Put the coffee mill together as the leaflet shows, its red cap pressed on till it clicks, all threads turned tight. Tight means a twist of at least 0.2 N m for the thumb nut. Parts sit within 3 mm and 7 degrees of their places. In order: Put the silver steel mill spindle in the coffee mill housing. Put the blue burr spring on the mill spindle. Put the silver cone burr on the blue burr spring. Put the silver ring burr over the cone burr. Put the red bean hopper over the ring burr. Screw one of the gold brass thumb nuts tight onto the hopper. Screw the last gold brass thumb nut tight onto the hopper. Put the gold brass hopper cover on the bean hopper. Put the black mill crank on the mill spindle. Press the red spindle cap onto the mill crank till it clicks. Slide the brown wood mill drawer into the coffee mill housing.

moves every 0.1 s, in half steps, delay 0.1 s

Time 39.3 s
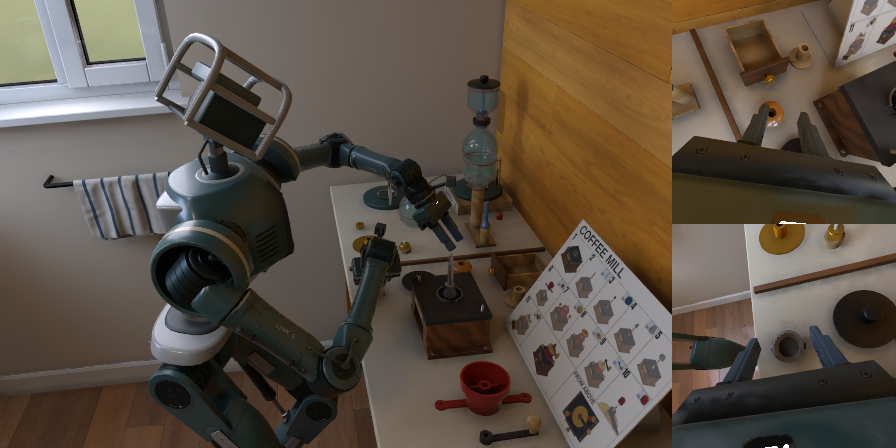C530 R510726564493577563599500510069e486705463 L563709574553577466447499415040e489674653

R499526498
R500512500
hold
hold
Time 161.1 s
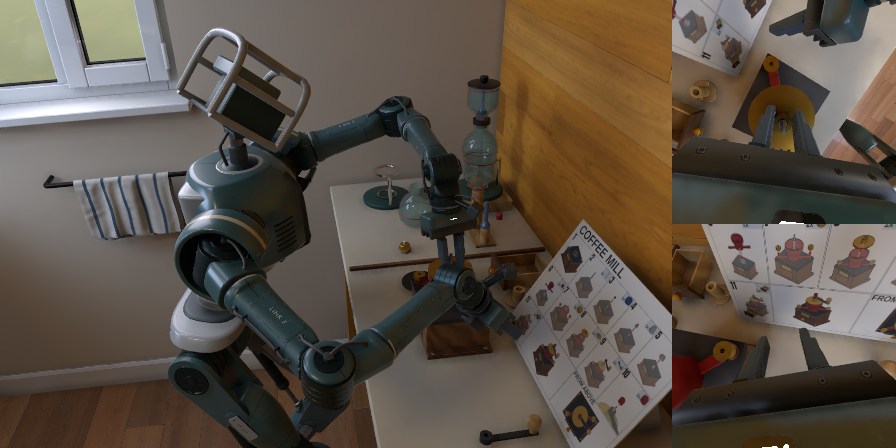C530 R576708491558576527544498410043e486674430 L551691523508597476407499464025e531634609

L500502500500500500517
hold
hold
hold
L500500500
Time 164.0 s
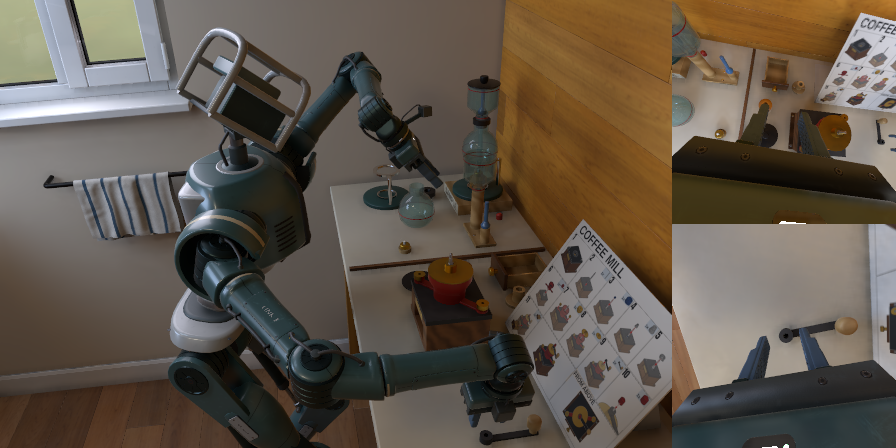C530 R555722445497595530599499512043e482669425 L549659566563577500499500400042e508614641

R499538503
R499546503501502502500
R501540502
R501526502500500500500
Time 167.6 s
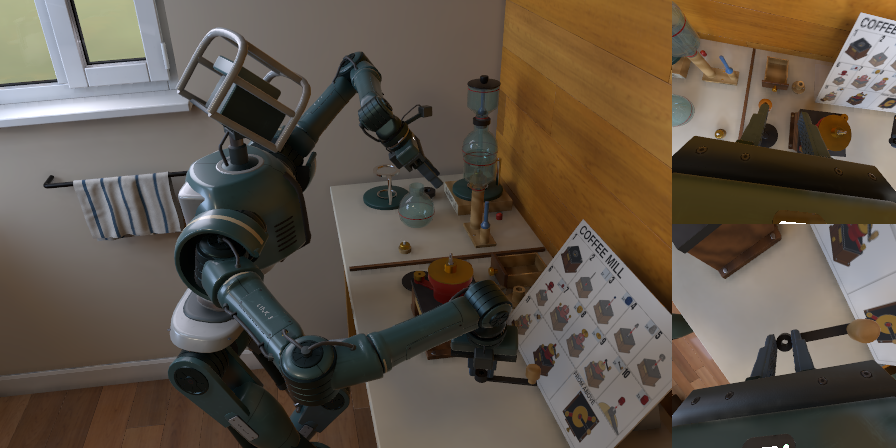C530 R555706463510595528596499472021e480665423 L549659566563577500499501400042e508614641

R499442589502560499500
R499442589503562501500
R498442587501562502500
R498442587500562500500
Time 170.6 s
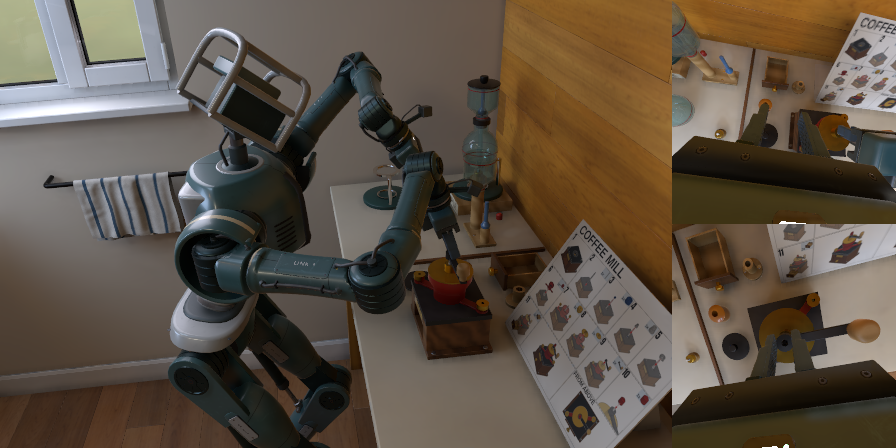C530 R553683525531595502508500400021e508650457 L549659566563577500499500400042e508614641

R500510500
R500510500
R500510500
R500508500
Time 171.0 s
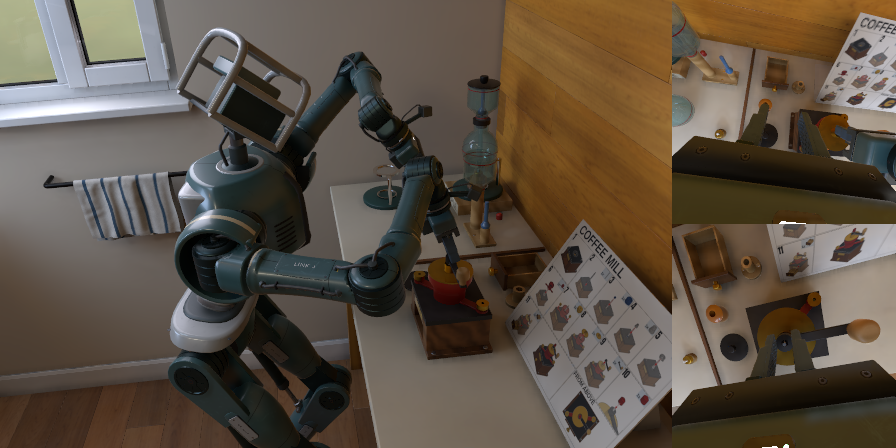C530 R553685525531595502508500400021e508651456 L549659566563577500499500400042e508614641

hold
hold
R500502500501500502517
hold
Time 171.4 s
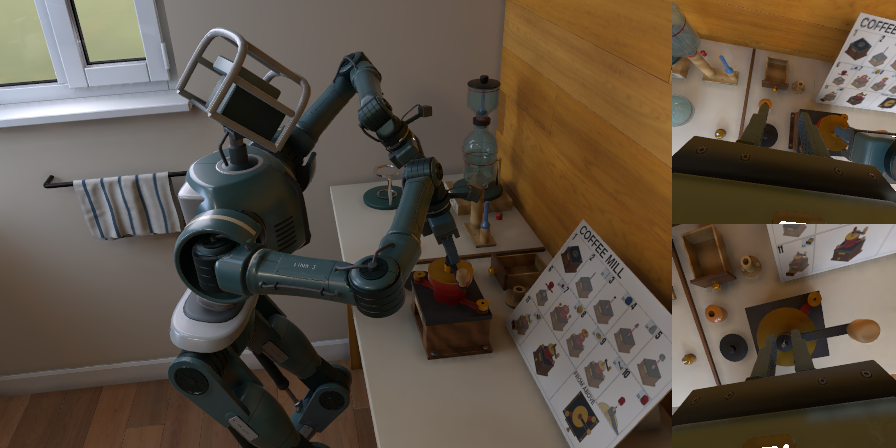C530 R553685525531595502508500400021e508652456 L549659566563577500499500400042e508614641

hold
R500500500
hold
hold
R488482498
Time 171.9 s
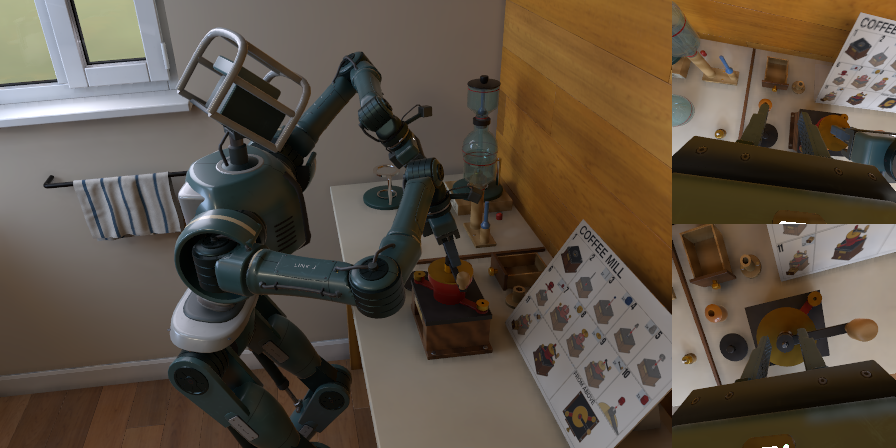C530 R553686525531595503508500400038e508652456 L549659566563577500499500400042e508614641

R480460497
R476444499
R480438499e496460501
R487444499498500501500e494452500
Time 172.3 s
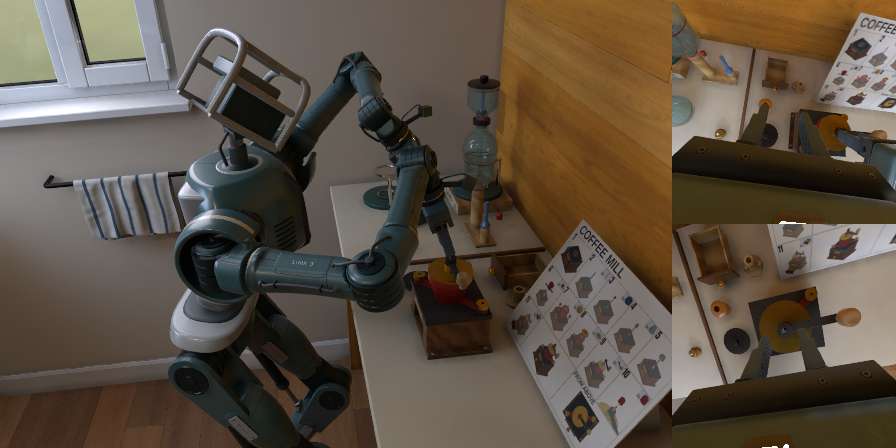C530 R549677525531595503508500400038e507648456 L549659566563577500499500400042e508614641

R493454499e490446502
R497474499
R500490500
hold
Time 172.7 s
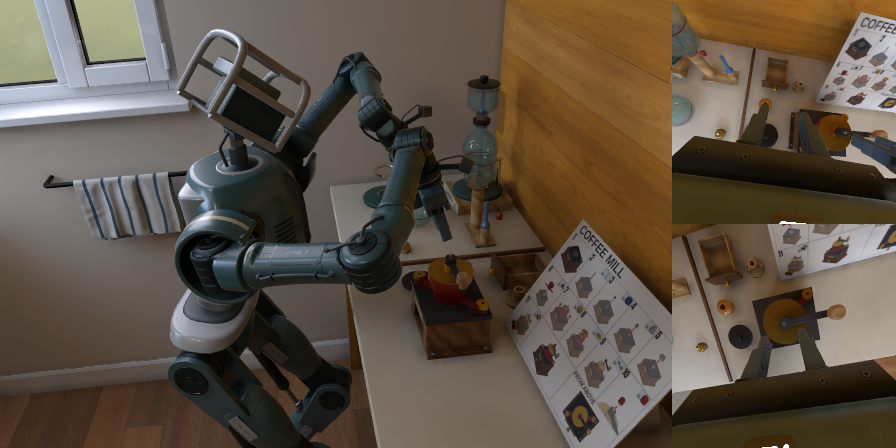C530 R548669524531595502508500400038e505639456 L549659566563577500499500400042e508615641

hold
B500500502
B500502508
B501504518
R501500502 B502506528
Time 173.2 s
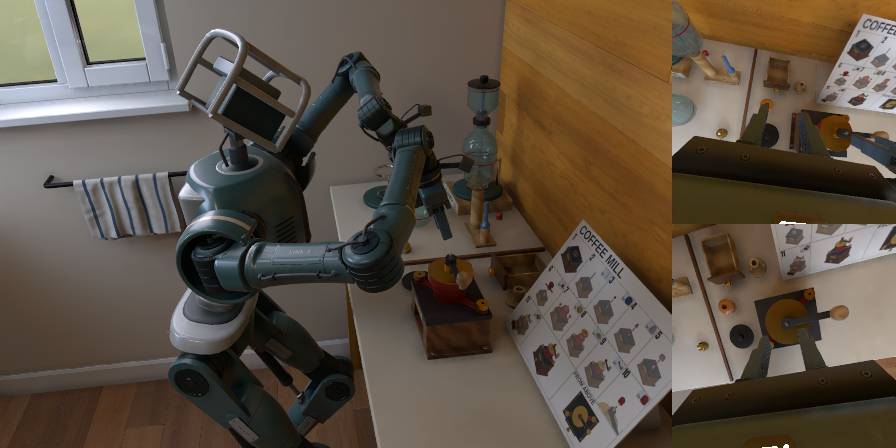C530 R548669526531595503510500400038e506639457 L549659568563577501500501400042e507615642

B503508537
B503510545
B504512553
B504513560
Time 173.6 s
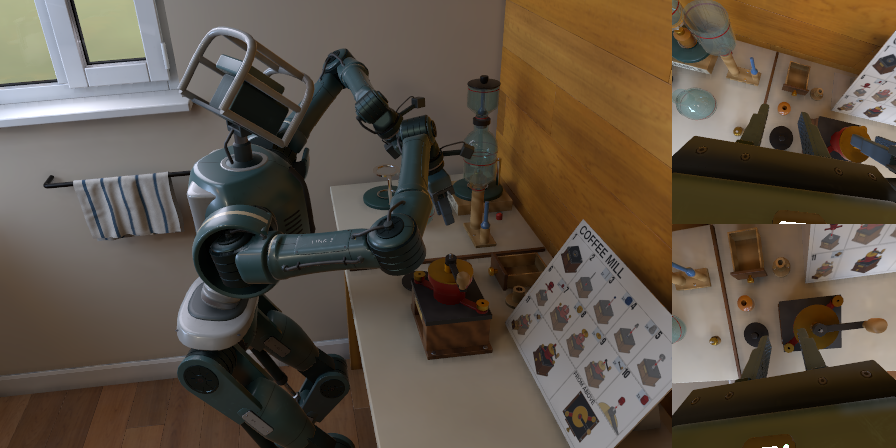C530 R551669544530595506521500402038e517639468 L547659585563577508512501401042e498615652

B504514567
B504516572
B505517576
B505517579
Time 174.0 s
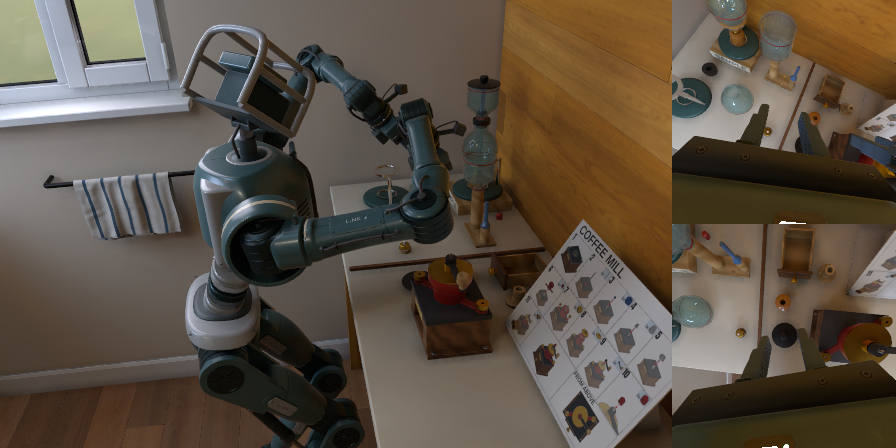C530 R552669578528595513543500410038e537639499 L538659617559577522535500406042e472615672

B505518582
B505518583
B505518582
B505518580
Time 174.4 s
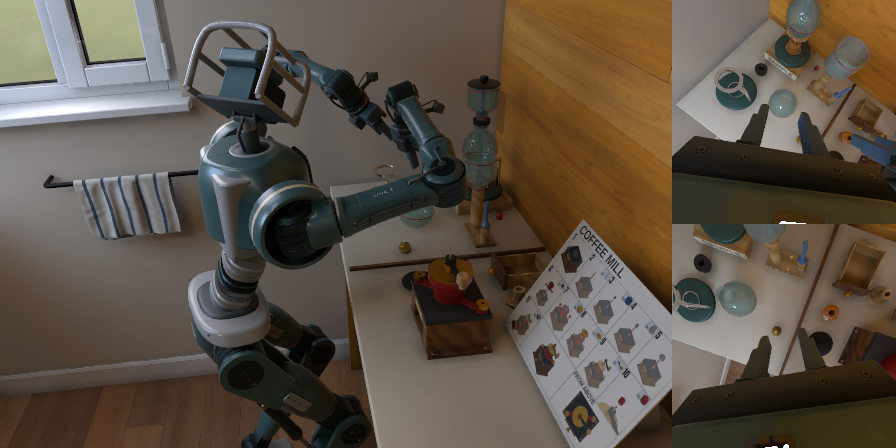C530 R545669609524595519562500421038e546639524 L523660644553577534554500416042e451615683

B505517578
B504516575
B504515570
B504514564
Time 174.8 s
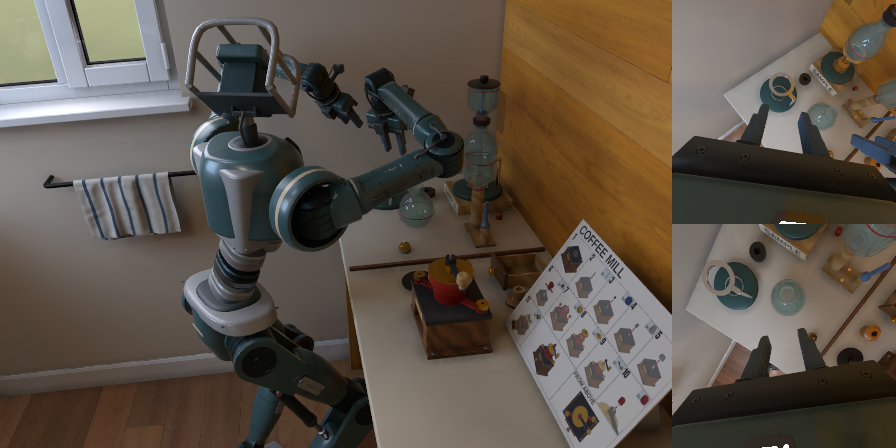C530 R528669642519595524580500439038e551639565 L498659671543577547574500432042e415615690

B504513557
B504511550
B503509542
B502507534
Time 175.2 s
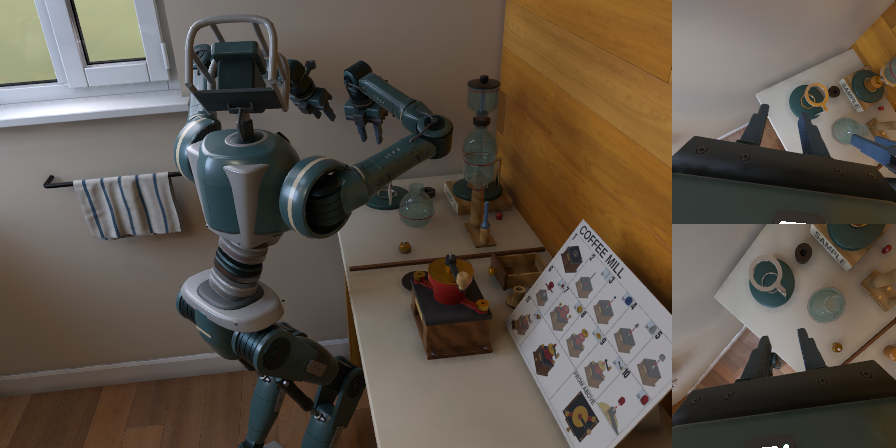C530 R516669659515595526587499451038e549639584 L482660683536577552582500443042e399615691

B501505524
B501503515
hold
hold
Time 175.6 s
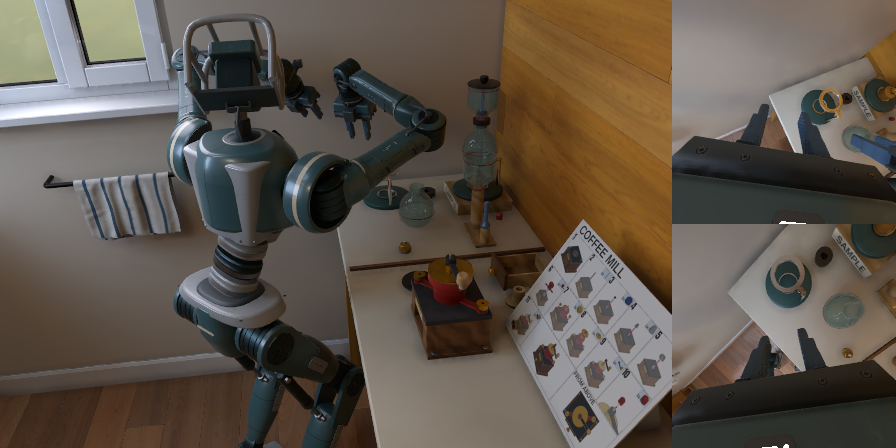C530 R509669666514595527590500457038e547639595 L474659688532577554586500449042e388615689

hold
hold
hold
hold
Re498472490
